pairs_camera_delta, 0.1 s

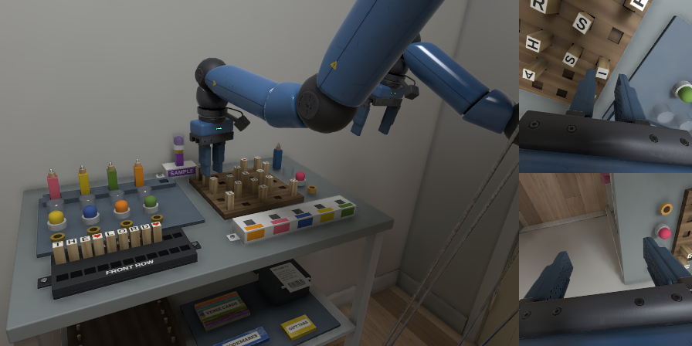R 296 -117 932, -19 86 48, -86 9 -50, 94. L -118 -11 862, -7 93 37, -70 22 -68, 27. Base. Camera 1255, 6 -92 -38

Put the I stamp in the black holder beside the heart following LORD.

R: position x=+0 y=+0 z=+0 | L: position x=+1 y=+2 z=+6 rotation rx=+0.3 ry=+4.0 rz=+1.4
